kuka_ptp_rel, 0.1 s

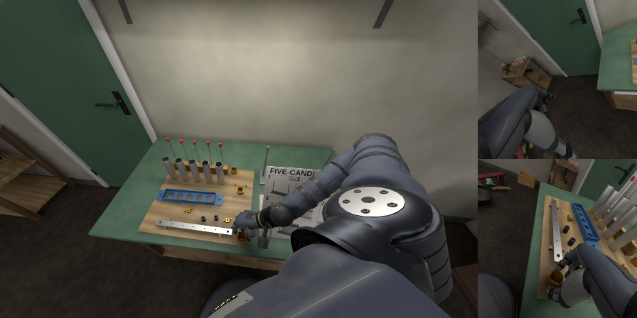R joints 49 70 -114 131 -12 -34 92, 278 -171 31, -11 23 -97, 90 44 0, 16, tips 15 25 124, 15 68 125, 6 44 71, -10 40 63, -21 39 57. L joints 1 79 46 114 86 -101 16, 390 470 463, 0 0 -100, -100 0 0, 72, tips 15 12 123, 16 -105 124, 6 -43 74, -10 -40 66, -22 -39 60. Torso joints 759. Base. Head -35 47. Camera 116 -46 690, 56 -39 -73, -57 -82 0

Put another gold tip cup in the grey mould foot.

R: PTP_REL {A1 4.28, A2 2.09, A3 -1.67, A4 2.39, A5 5.15, A6 1.10, A7 -4.82}
R: GRIP(0.8)
R: SET_index({index_x 0.1, index_y -0.9, index_z 0.4})
R: SET_ring({ring_x 0.0, ring_y -0.1, ring_z -1.5})
R: SET_little({little_x 0.0, little_y 0.1, little_z -1.2})
L: PTP_REL {A1 0.00, A2 -0.08, A3 0.04, A4 0.07, A5 -0.04, A6 -0.05, A7 0.01}
L: GRIP(71.5)
